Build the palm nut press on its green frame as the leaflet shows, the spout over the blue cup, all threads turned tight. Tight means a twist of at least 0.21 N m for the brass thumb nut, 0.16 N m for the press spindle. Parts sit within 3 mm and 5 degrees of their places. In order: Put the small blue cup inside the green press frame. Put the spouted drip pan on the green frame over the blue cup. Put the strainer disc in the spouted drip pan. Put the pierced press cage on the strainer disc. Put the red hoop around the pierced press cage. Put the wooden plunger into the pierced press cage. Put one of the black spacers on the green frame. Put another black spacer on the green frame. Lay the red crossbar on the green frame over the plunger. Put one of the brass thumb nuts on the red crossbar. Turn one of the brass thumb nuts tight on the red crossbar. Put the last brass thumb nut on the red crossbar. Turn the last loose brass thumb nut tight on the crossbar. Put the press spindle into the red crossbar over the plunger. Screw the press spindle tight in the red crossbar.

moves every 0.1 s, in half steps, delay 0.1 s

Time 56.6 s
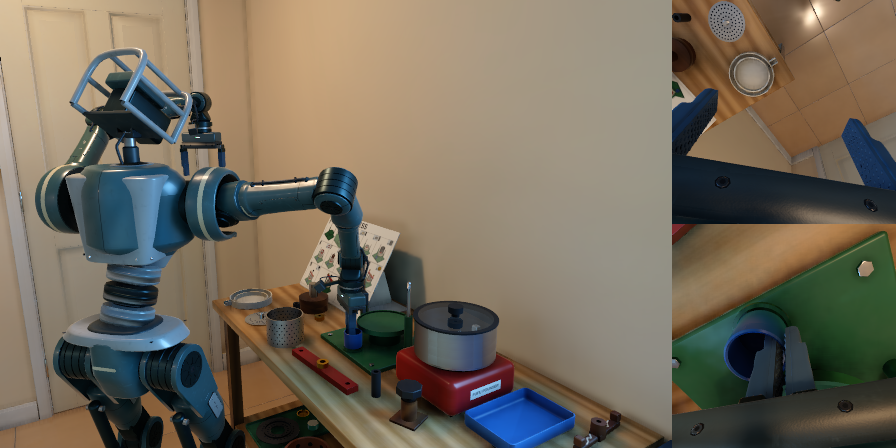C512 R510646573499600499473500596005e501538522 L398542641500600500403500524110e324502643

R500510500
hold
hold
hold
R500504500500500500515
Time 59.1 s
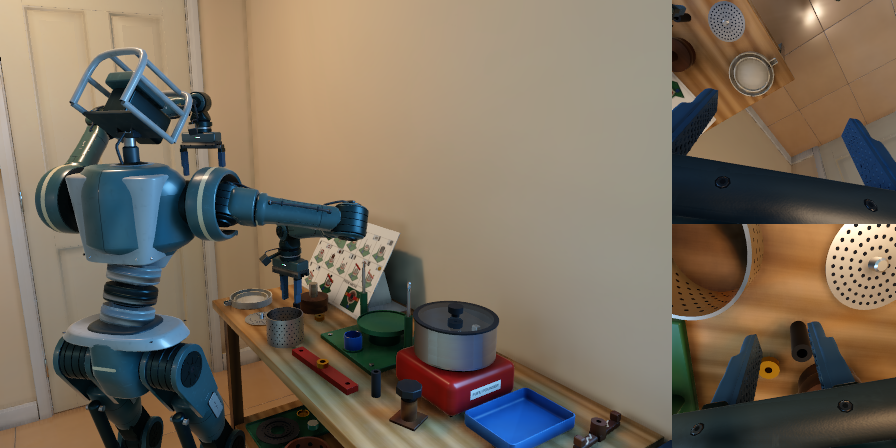C512 R462635618500600498420501560042e507564563 L398542641500600500403500524110e324502643

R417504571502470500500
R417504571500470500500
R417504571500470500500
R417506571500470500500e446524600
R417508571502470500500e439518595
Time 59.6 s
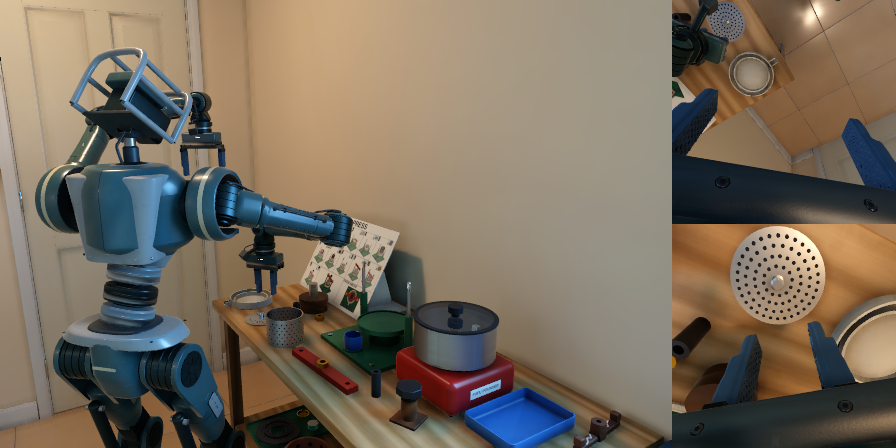C512 R440637638500600498407501536042e496575591 L398542641500600500403500524110e324502643

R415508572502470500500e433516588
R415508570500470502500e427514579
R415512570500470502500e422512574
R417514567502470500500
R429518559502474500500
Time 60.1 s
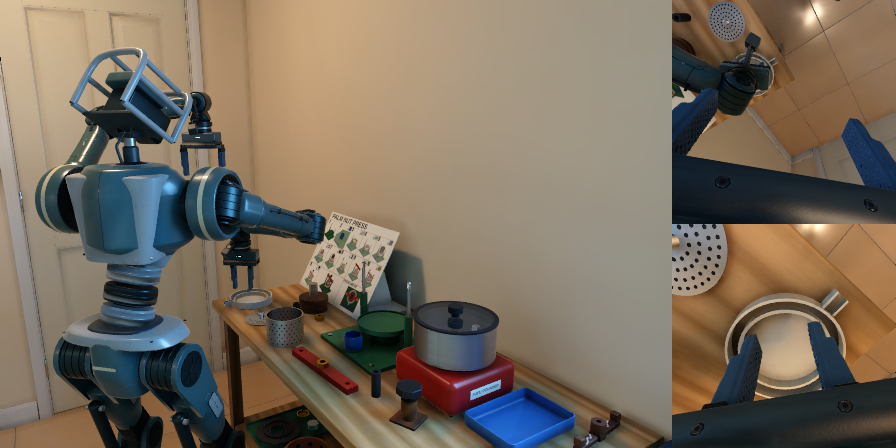C512 R418640657501600499400501509042e476578612 L398542641500600500403500524110e324502643

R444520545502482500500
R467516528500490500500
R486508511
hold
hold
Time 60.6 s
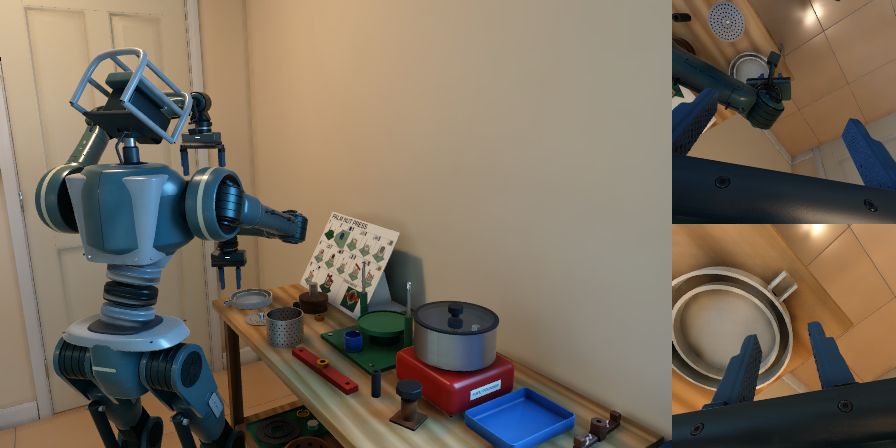C512 R410643664501600499400501500042e466580618 L398542641500600500403500524110e324502643

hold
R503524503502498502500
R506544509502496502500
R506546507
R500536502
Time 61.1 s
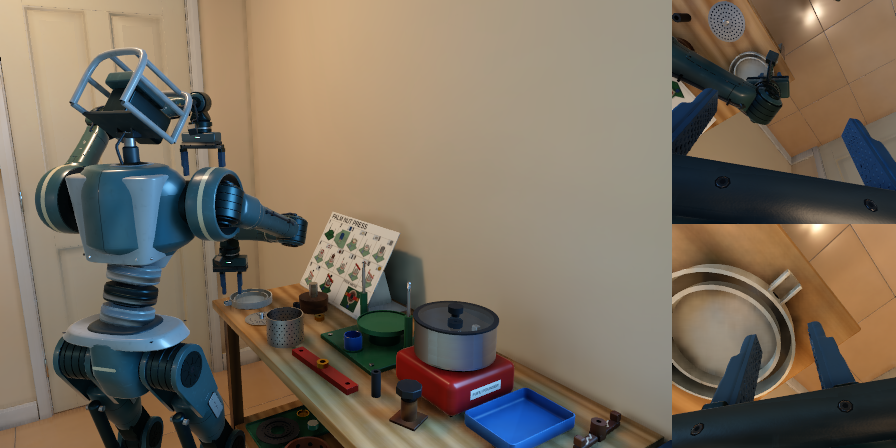C512 R411650665500600500400500498042e466583617 L398542641500600500403500524110e324502643

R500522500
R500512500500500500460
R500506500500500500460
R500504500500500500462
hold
